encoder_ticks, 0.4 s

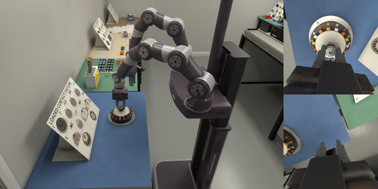R joints 20 22 38 101 0 19 -1, 376 -302 121, -1 0 -100, -32 -95 0, 33. L joints -33 47 28 69 0 36 123, 452 -68 87, 0 0 -100, 100 -1 0, 30. Torso joints 831. Base. Camera 374 963 877, -4 -83 -56, -100 5 0
2273,2297,2483,3196,2050,2267,2037,33,1669,2582,2369,2831,2047,2454,3445,30,831,0,0,2048

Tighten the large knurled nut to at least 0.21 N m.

2273,2297,2483,3196,2050,2268,2036,33,1670,2583,2369,2831,2047,2450,2865,0,831,0,0,2048
